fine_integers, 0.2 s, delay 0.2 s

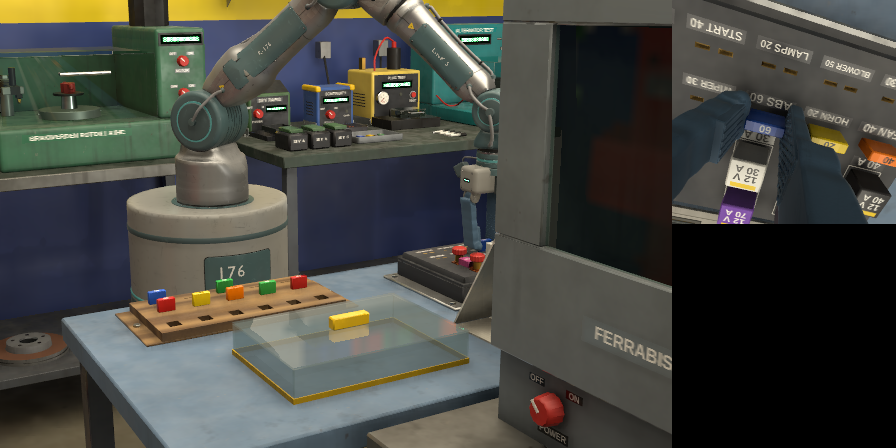R 514 357 59, -1 -1 -100, 1 100 -1, 28. Base. Camera 1811 -702 499, -85 48 -24, 49 87 0
51398,35749,5923,-219,-31329,134,2776,0,0,0

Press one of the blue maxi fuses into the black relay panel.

51357,35728,5946,-215,-31414,136,4276,1,2,-1
